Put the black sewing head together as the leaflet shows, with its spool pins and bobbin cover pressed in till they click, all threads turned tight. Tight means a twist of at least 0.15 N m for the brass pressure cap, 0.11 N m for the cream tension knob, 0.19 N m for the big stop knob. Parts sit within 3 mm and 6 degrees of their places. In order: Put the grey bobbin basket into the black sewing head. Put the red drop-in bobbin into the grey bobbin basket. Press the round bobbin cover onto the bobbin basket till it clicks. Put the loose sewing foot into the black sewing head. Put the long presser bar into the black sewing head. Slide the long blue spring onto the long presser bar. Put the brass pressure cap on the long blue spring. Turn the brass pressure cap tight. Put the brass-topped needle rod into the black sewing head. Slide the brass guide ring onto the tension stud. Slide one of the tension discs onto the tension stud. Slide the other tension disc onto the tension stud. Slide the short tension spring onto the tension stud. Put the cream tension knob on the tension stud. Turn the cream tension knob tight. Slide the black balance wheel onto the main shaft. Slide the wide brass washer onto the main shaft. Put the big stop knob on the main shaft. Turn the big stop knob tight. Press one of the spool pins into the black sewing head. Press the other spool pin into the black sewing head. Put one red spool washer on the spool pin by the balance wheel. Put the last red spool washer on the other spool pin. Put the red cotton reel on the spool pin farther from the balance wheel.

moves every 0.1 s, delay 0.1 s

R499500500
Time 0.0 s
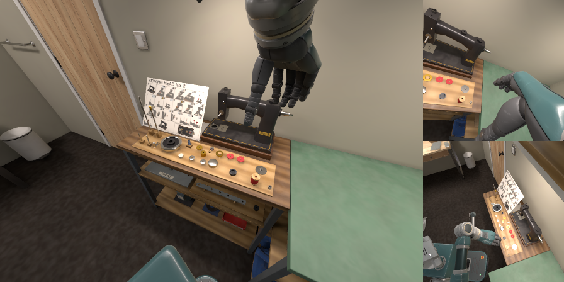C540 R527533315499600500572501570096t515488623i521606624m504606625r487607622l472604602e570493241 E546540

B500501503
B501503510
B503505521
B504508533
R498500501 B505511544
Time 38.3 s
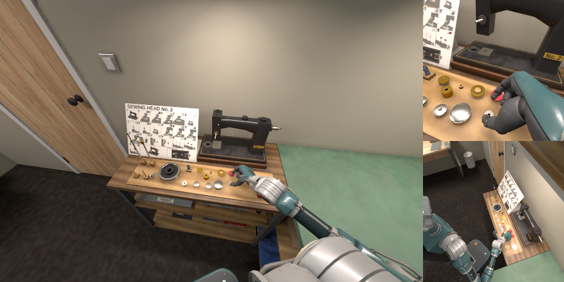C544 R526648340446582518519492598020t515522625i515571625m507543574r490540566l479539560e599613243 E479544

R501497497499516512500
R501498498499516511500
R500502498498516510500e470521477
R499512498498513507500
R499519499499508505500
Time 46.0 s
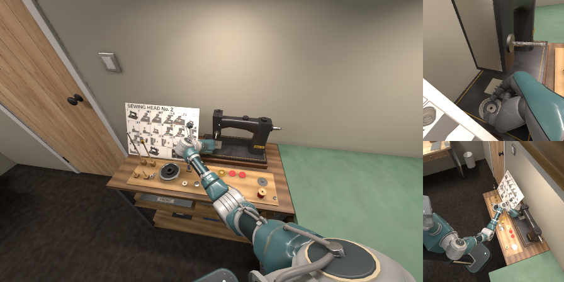C544 R496648398500571570600500500014t516527624i516568626m506544569r490541561l478540555e516621296 E479544

Rt499496500i499501500r500499503l501499503
Rm500500502r500500502
Rm500500502r500500502l500500501
Rr500500502l500500501
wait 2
R498493488500500501500
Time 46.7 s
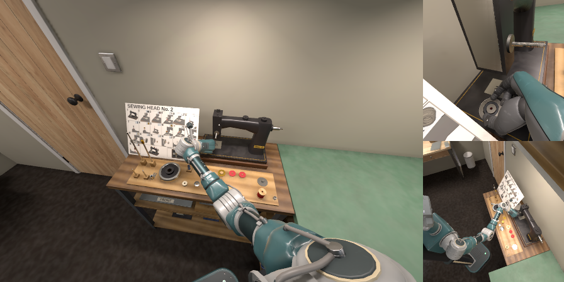C544 R496647398500571570600500500016t515525624i515569625m506543574r490540566l479539559e516621296 E479544

R497487476
R499484461500499502500t500500501e513518478
R505485453499496502500t500503500i500498500
R520489461499491505500t501505499i501495499
R535493475499486508500t500503500i500499500e554519476
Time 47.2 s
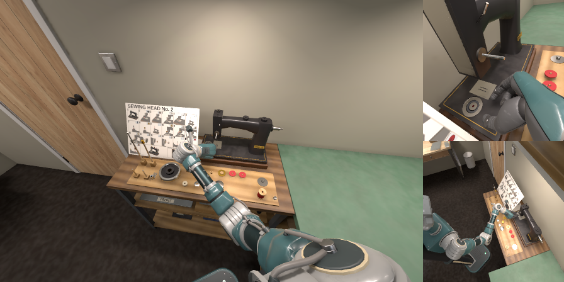C544 R498641381492572569600505506016t515525624i515568625m506543574r490540566l479539559e525630284 E479544

R546497486499482509500t500501500e569513480
R550499487499481508500e568509475
R552500483500482505500
R553501478501483503500
R553502473502484501500
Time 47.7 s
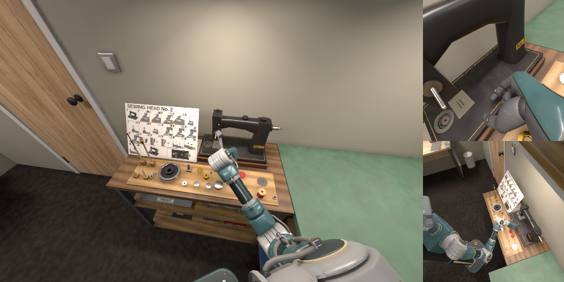C544 R522641372463570561592517536015t515526624i515568626m506543574r490540566l479539559e558634269 E479544

R552503470502486499500e568484455
R550503468502488497500e564477453
R548504467503489495500e557472451
R547504465504490495500e550468447
R545506464504491494500e543465446
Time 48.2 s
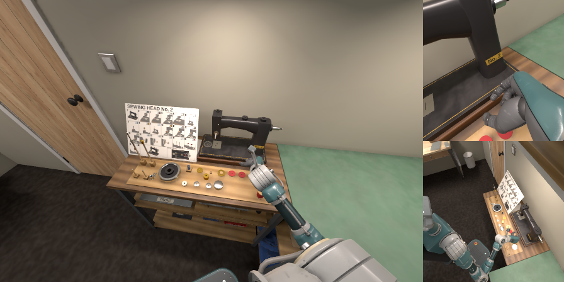C544 R547643356454569555582511556015t515526624i515568626m506543574r490540566l479539559e589623245 E479544

R544509465504492494500e533464447
R540514467503493494500e522467451
R530520475502495495500e510478463
R518523484501497497500e501490477
R507516494
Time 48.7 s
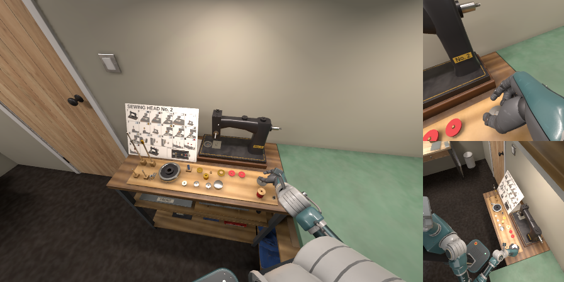C544 R565650342453571553576501565015t515526624i515568626m506543574r490540566l479539559e598610224 E479544

hold
R499501500
hold
R499501499i500499500
R499505500t500505499i500494499r500500499
R499510500t500501500i500498500r500501500
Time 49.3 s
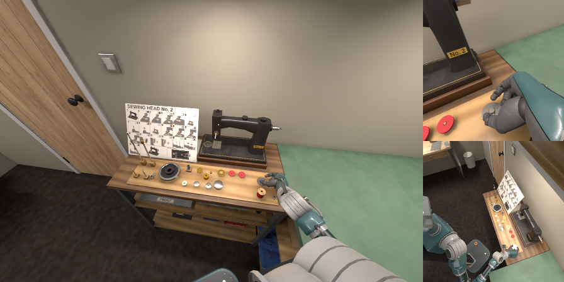C544 R565652342453571553576501565014t515526624i515568626m506543574r490540566l479539559e597610223 E479544

R499511501
R500509500t500501500i500498500r500500501
R500506500t500504500i500495500
R499504499i500494500
Rt500504500i501495500
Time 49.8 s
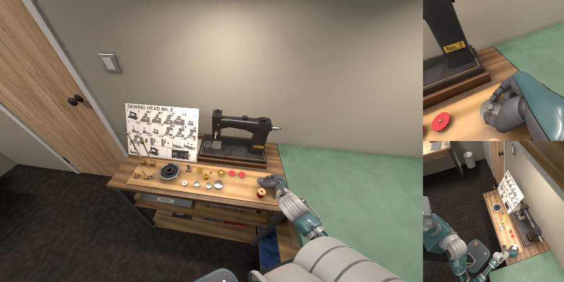C544 R565657342453571553576501566008t515530624i515562626m506543574r490540566l479539559e595612223 E479544

R499500500t500503500i501494500
Rt500504500i501494500
Rt500502499i500496498r500500499
Rt501507498i501493497m500500498r500500497l500501498
Rt501509497i501492497m500500497l501500497
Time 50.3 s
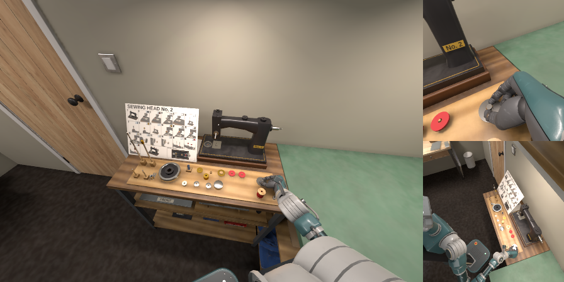C544 R565657342453571553576501565004t515531624i516558626m506543574r490540566l479539559e595612223 E479544

Rm500500497r500500497l501501497
Rm500500497r500500497l501501498
Rm500500497r500500497l500500498
R499496499m500500497r500500497l500500498
R498491500
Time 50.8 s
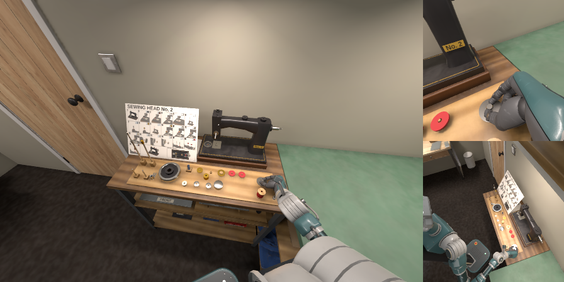C544 R565657342453571553576501565003t515533624i516558626m506543569r490540561l479540555e595612223 E479544

R494483504m500500497r500500497l500501498
R489476509499501500500e507498515
R479472518498503500500e504506529
R470472525497505501500m500500497r499501499l500501498e496516543
R462473531496507501500e487523555
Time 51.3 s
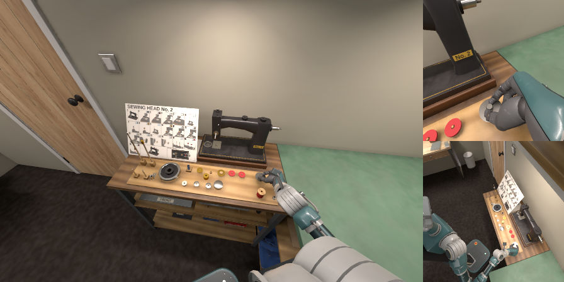C544 R559647347455572553577502563003t515533624i516558626m506544566r491540558l479541553e596615234 E479544

R459475533496507501500e479524562
R457477534496508501500m500501499r500501499e469524565
R456480532496509501500e460523564
R453482531497511501500e450521561
R450486529498512500500r500502499e442517556
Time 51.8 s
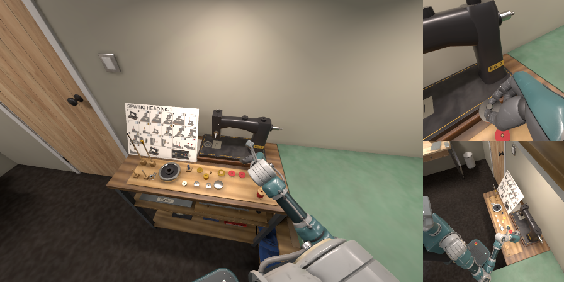C544 R539636364461575554586508551004t515533624i516558626m507545563r490542556l478542551e579627265 E479544

R446491525499514500500e436513549
R444496521501516499500e433508541
R444503516503518498500e432505531
R445510512504519497500e433501523
R447516508504519497500e436497517
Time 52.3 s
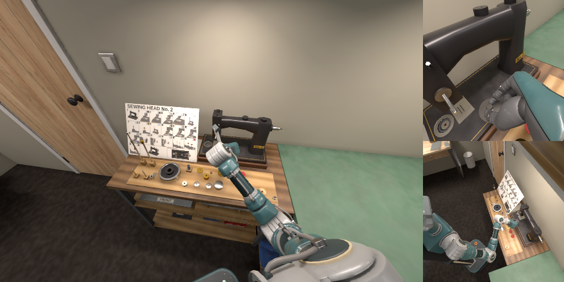C544 R512634376479575563597506525004t515533624i516558626m507545563r490543556l478542551e545631284 E479544

R452519509505518497500
R464518517504514497500
R477515526503509498500
R491510530501505499500
R499507526
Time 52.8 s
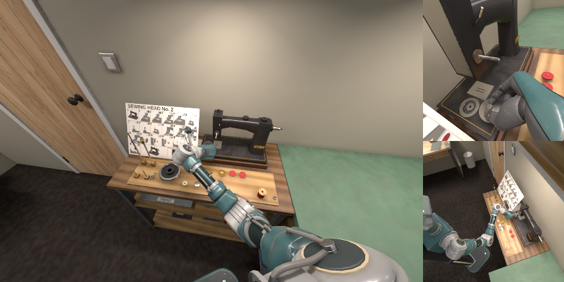C544 R495643385500571571600499501004t515533624i516558626m507545563r490543556l478542551e523625293 E479544

R502503515
R501500505
hold
hold
hold
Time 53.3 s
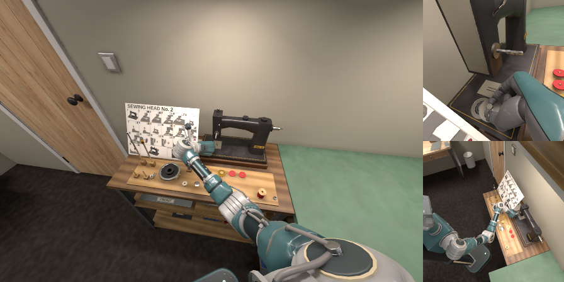C544 R495644391500571570600500500004t515533624i516558626m507545563r490543556l478542551e521623295 E479544

hold
R501500505501500501500
R502500511
R503501514502500501500
R502503512502500501500
R501503507
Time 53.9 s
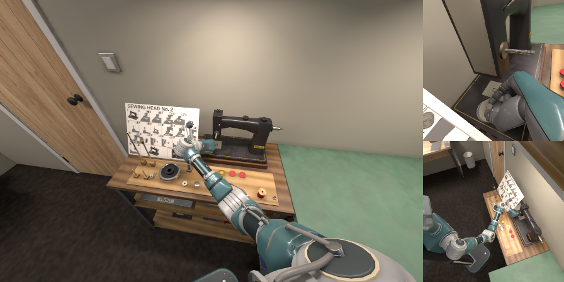C544 R496645397499569572600501500004t515533624i516558626m507545563r490543556l478542551e521621297 E479544

R500502502499500500500
R499502500498500500500
R499502499498500500500
hold
hold
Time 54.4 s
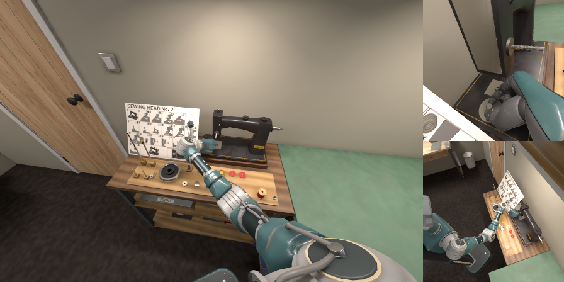C544 R496647398499571570600501500004t516533624i516558626m507545563r490543556l478542551e520620298 E479544

R500505498499500500500t501512496i502487495
R500511498498500500500t501516495i503483494
R500516498
R499520497497500500500
R499520498i502484493
hold
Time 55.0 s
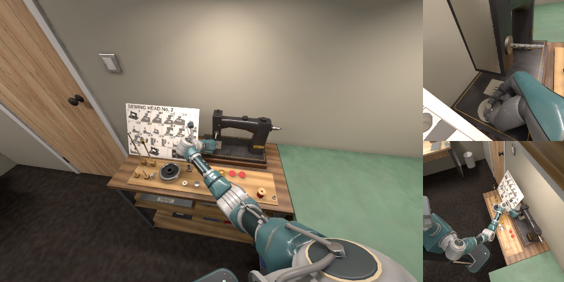C543 R496648399499571571600501500003t517532624i517556625m507545563r490543556l478542551e519620300 E479544

hold
hold
R499513499497500500500
R499507499498500500500e504501501
R499502499e504500502
R499499499499500501500
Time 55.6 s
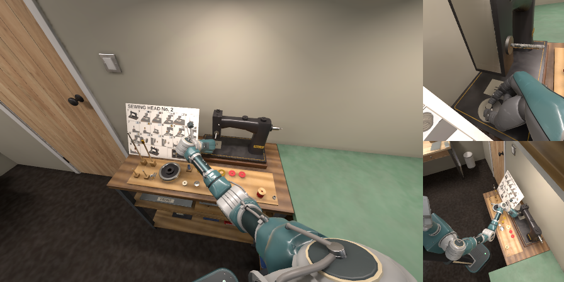C544 R496647398499571570600501500003t517533624i516557625m507545563r490543556l478542551e520620300 E479544

R499497499
R499496499
hold
hold
hold
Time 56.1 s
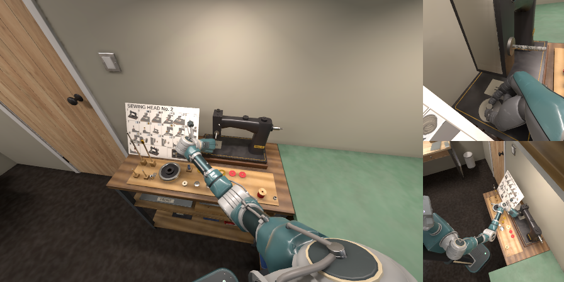C544 R496646398499572570600502500003t515533624i516557625m507545563r490543556l478542551e521619299 E479544

Rt501508498i501491497
Rt501500500i500499500
Rt500499500i500501500
Rt500499500i500501500
Rt500498500i500502500
Rt500497500i499503500
Rt500495500i499507500m500499504r500498504l500499503
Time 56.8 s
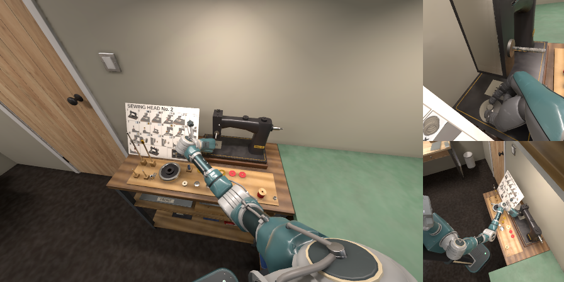C544 R496646398499572570600502500007t515530624i516560626m507545563r490543556l478542551e521619299 E479544

Rt500497500
Rm500498505r500498507l501498506
Rm500500506
R499497492r500500504l500500503
R498493481m500501504r500500502l500500502
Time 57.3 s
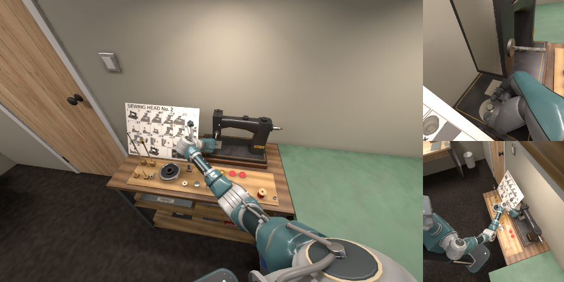C544 R496646397499572570600502500013t515527624i515567626m507543571r490541564l479539557e521620298 E479544

R495489466501498500500r500500502l500500502
R492488454502496500500m499500502
R487490454502491500500t500498500i500502500
R482495466502485501500
R479499478503481502500m500500501e520511484
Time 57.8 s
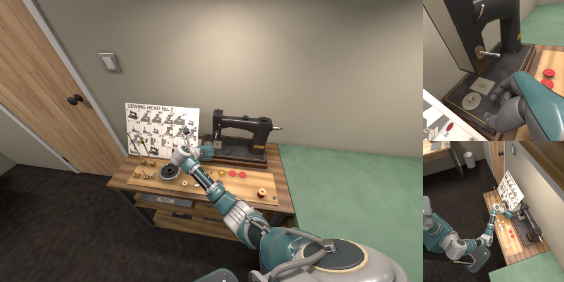C544 R491641379489570571599503513015t515526624i515568626m506543574r490541566l478539559e527629287 E479544

R479501486503480502500e523507491
R478501488503480502500e527501500
R476502488502480502500e526499503
R473502487501479501500
R471501486500479499500
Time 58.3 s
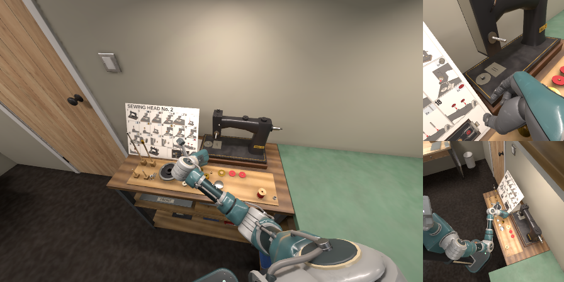C544 R478642372462567565588505546016t515525624i515568626m506543574r490541566l478539559e539631284 E479544

R468500485500479498500
R465500484499480497500
R463500483497480495500e498496508
R460499483496481494500e493494512
R459499482496482492500
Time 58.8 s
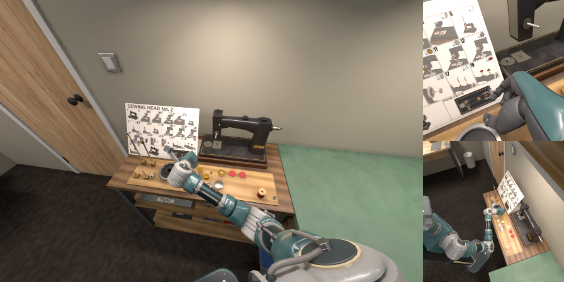C544 R459642364447572546567502574016t515525624i515568626m506543574r490541566l478539559e539630287 E479544

R456499480495482490500
R455498479494483489500
R454498479494485488500e467488514
R455500479494486488500e465486513
R457504480494487488500e464486510
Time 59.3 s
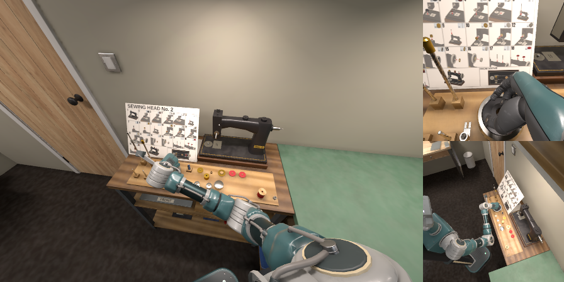C544 R437643353452585523544500590016t515525624i515568626m506543574r490541566l478539559e524625293 E479544

R464511483495489489500
R475518488497493492500
R487517493498496496500
R495509497
hold
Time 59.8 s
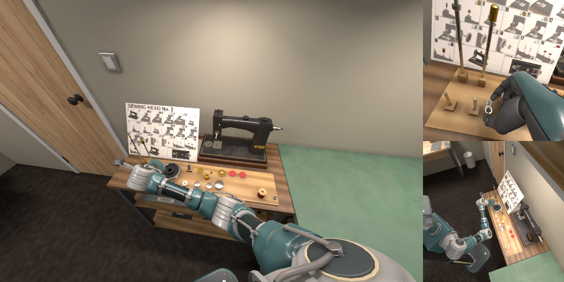C544 R426650348461591512533501595016t515525624i515568626m506543574r490541566l478539559e515622293 E479544

hold
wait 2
R500505499t501502500i500498500
R500510499t501504500i501495499m500500499
R500511499t500501500i500499500m500500499
R500508499t500501500i500497500m500501500
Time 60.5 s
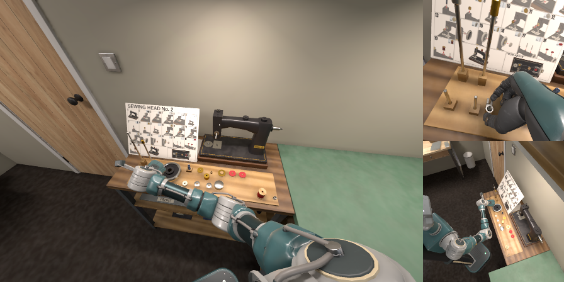C544 R426652348461591512533501594012t515528624i516566625m506543574r490541566l478539559e515623292 E479544

R500505499t500504500i500496500m500500501
R500504499501500500500t500504500i500495500
Rt500504500i500495500
Rt500504500i500495500
Ri501494500
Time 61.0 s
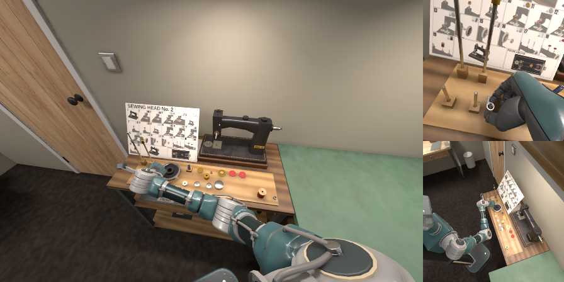C544 R426654348461591513533501595006t515531624i516561626m506543575r490541566l478539559e515623291 E479544

Rt500501499i500497499
Rt500505498i501494497m500500498r500500499l500500499
Rt501509498i501492497m500500497r500500497l501500497
Rt501509498i501493498m500500497
Rm500500497r500500497l501501497
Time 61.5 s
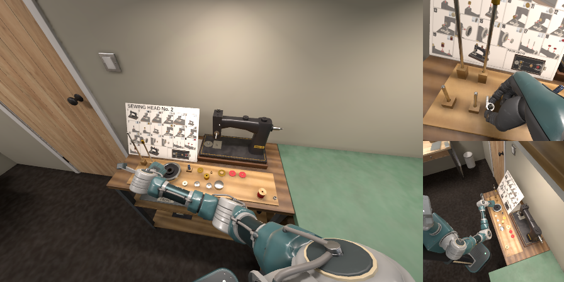C544 R426654348461591513533501595004t515532624i516558625m506544572r490541564l479539557e515623291 E479544

Rm500500497r500500497
Rm500500497l500500498
R500499498i501492497m500500497r500500497l500500498
hold
Rm500500497r500501497l500501498
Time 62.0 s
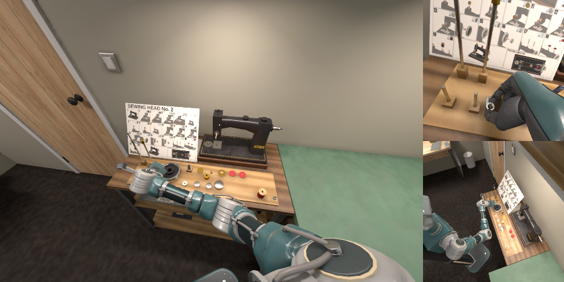C544 R426654348460591513533501595003t515533624i516558625m506544568r490541559l479540554e515624291 E479544

hold
Ri501493498m500500497l500501498
Rm500500497r499501499
R500498499
R500494499
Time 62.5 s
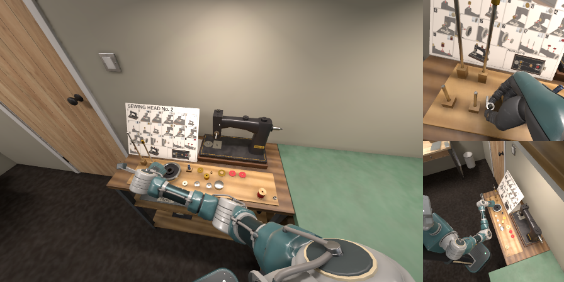C544 R426654348461591513533501595004t515533624i516559625m506544564r490542557l478542551e515624291 E479544

R502487499m500501499r500501499
R504479499500500501500
R510472500501500502500e509498508
R517468500502500504500e517499508
R524467500503500505500e523501507
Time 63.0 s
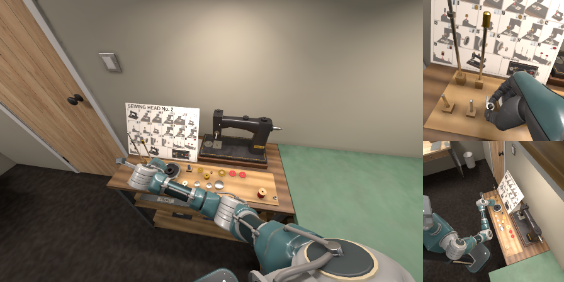C544 R430643348458590514533500594004t515533624i516559625m507545563r490543556l478542551e519623294 E479544

R529466501503501506500
R533466501503501507500
R535467501504501508500
R538470500505501510500
R540476499506501511500e545505493
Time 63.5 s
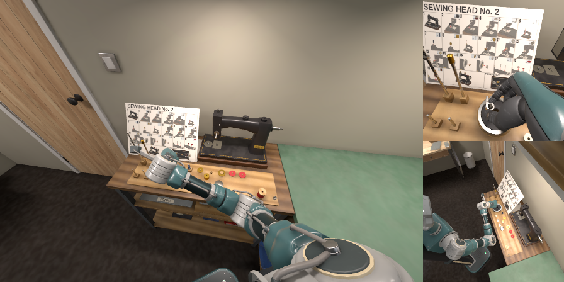C544 R446626349446582521534499594004t515533624i516559625m507545563r490543556l478542551e535625294 E479544

R541484498507501513500e551506487
R540494497507501514500e553507478
R536505495507502515500e553508469
R532514494508502515500e551506464
R529522493508502515500
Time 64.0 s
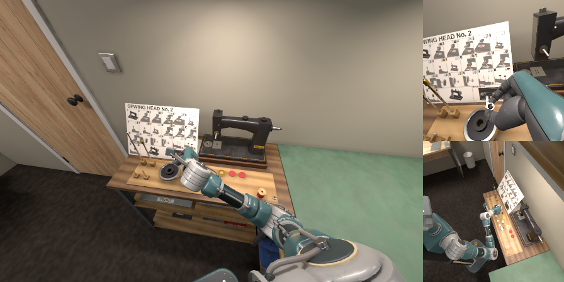C544 R465624349429563532538496592004t515533624i516559625m507545563r490543556l478542551e560629282 E479544

R528528492508502515500
R529532488506504514500
R530533483504507512500
R530530478501510509500e512505441
R529526474499513506500e504504443
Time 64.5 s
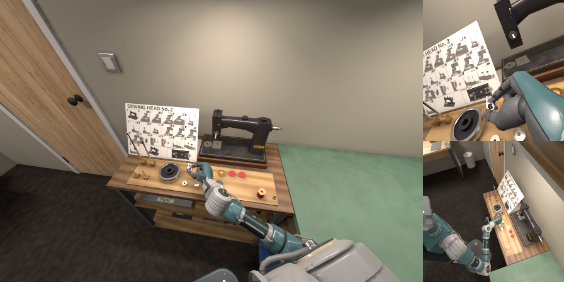C544 R480639342421543544547497588004t515533624i516559625m507545563r490543556l478542551e574631255 E479544

R527520473496515503500e498503449
R523514474494516501500e493502456
R520510475493515499500
R517507476492515498500
R516506477491514497500
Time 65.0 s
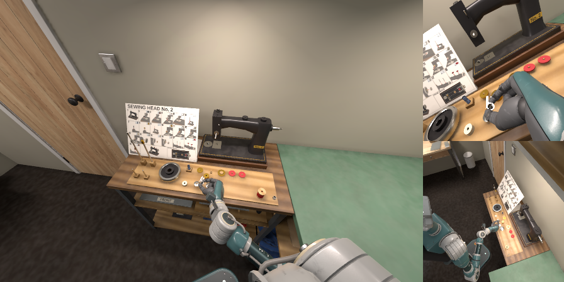C544 R493646330434547559569506572004t515533624i516559625m507545563r490543556l478542551e571632233 E479544

R514504478491514497500
R514503479491514496500e484501479
R513502480490514496500e486502486
R514501482490514496500e490502495
R514502483490514496500e493503501
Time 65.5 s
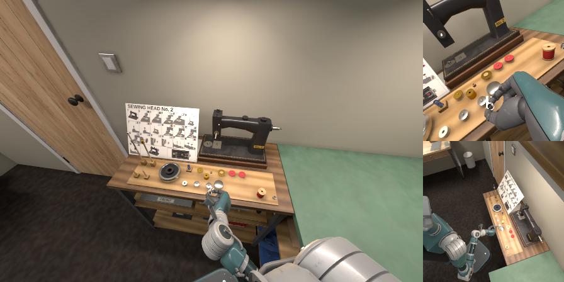C544 R502648320453561564585511552004t515533624i516559625m507545563r490543556l478542551e564633224 E479544

R515501486491514496500e494504506
R516500489491514496500e494505510
R518499492490514496500e490506510
R519499494489515495500e483506507
R520498498490515495500e478507506
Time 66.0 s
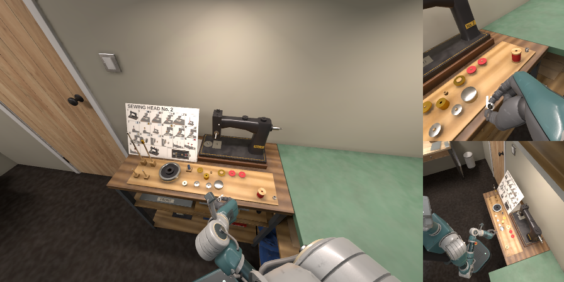C544 R512648314474575561596512527004t515533624i516559625m507545563r490543556l478542551e559635227 E479544

R522497503490515495500e476508509
R525496509490516495500e476509517
R527494515489516495500e476509526
R528494521489516496500e474508531
R530496527490516496500e464507529
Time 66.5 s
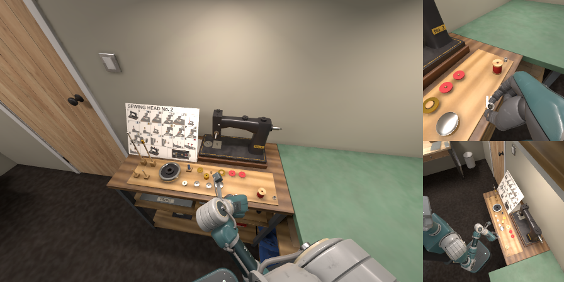C544 R526646319496586550600506498004t515533624i516559625m507545563r490543556l478542551e547639236 E479544

R526504525491513496500e465504520
R517515517494509497500t502508498
R509517508497505498500
hold
hold
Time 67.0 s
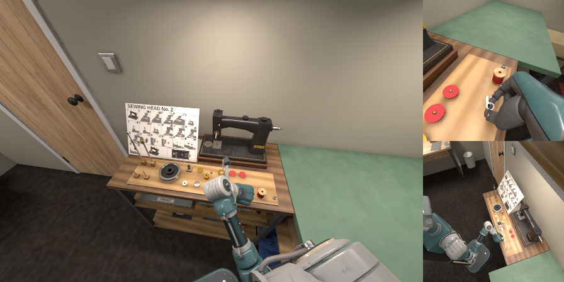C544 R534651326506591541599501483004t516533624i516559625m507545563r490543556l478542551e537640242 E479544

R499499499
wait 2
R500502499500500499500
R500505499
R499506499500500498500
R499505499t501506498i501494498
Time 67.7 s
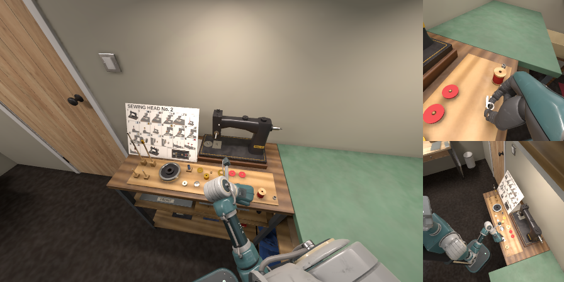C544 R535653326507591542599500483004t516533624i516559625m507545563r490543556l478542551e538640241 E479544

R499503499t500502499i500498499
Rt500499500i500501500
Rt500499500i500501500
Rt500498500i500502500
Rt500498500i499502500
